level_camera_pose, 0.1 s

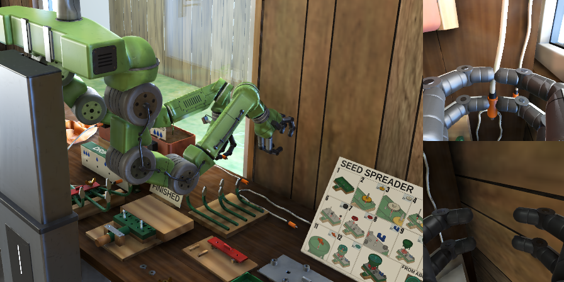R 246 746 1738, 53 74 42, 55 -67 50, 41, tips 19 -29 131, 18 29 130, -18 29 131, -18 -29 131. L 48 892 1921, 1 100 1, 76 -1 66, 0, tips 18 7 130, 18 -7 130, -18 -11 129, -18 10 129. Base. Camera 1798, 1 40 92, 100 -2 0
R561687684553574542555433550041t500500500i500500500m500500500r500500500 L512723730501600501576499566000t500500500i500500500m500500500r500500500 B500500500

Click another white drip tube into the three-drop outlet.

R561687685551575542555434551041t500499500 L511709732507600503575493566000t501478482i500532470m500531473r500470474
